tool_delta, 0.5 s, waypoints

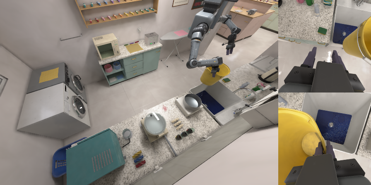R 971 922 874, 38 90 -20, -64 10 -76, 14. L 1278 827 1214, 23 85 -47, -91 1 -41, 54. Base. Camera 2045, -2 83 56, 100 3 0

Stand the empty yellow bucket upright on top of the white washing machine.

R500501499502499499486 L500501500500500500500 B447467476
